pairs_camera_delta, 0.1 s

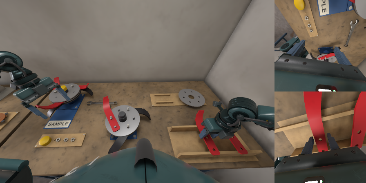R 329 207 448, 0 72 69, 100 -2 2, 46. L -359 67 424, 30 77 56, 38 -63 67, 98. Base. Camera 527, 0 -73 -68

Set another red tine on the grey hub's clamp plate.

R: grip=-40
